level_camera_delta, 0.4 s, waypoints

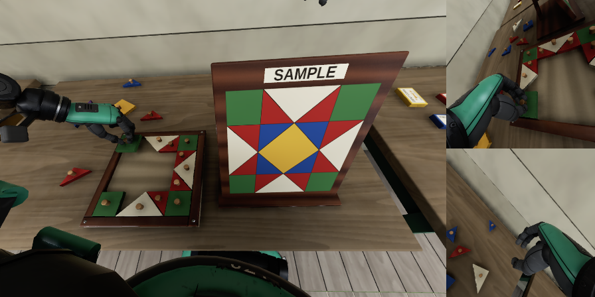R 197 100 448, 1 100 0, -27 1 96, 29, tips 15 25 124, 24 69 125, 6 69 125, -10 40 66, -21 39 60. L -311 342 260, 0 100 -2, -88 -1 -47, 5, tips 15 -36 124, 24 -57 125, 6 -56 125, -10 -42 57, -22 -41 53. Base. Head 14 45. Camera 402, -5 84 54, 100 5 0

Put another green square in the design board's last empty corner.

R500500500500500500501t500499500i500501500m500500500r500500500l500500500 L498516503500500500495t501492498i500503499m500503499r500501501l501501501 B500500500
